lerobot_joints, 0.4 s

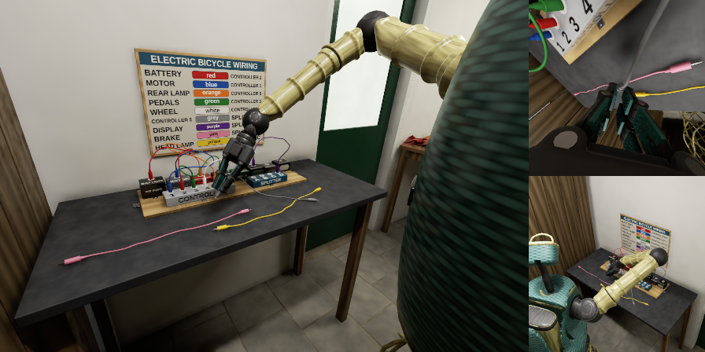R joints 121 40 38 115 -40 -21 95, 687 -80 108, 9 62 -78, -91 -27 -32, 11. Torso joints 657. Base. Camera 194 378 408, 54 -75 -37, -80 -59 3
{"j1.pos": 120.7, "j2.pos": 40.1, "j3.pos": 37.7, "j4.pos": 114.5, "j5.pos": -39.7, "j6.pos": -21.3, "j7.pos": 94.9, "grip.pos": 10, "t1.pos": 657.3, "forward.pos": 0.0, "left.pos": 0.0, "turn_left.pos": 0.0}

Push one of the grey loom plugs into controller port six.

{"j1.pos": 127.6, "j2.pos": 34.7, "j3.pos": 31.0, "j4.pos": 114.6, "j5.pos": -48.6, "j6.pos": -26.4, "j7.pos": 93.1, "grip.pos": 0, "t1.pos": 658.2, "forward.pos": 0.0, "left.pos": 0.0, "turn_left.pos": 0.0}
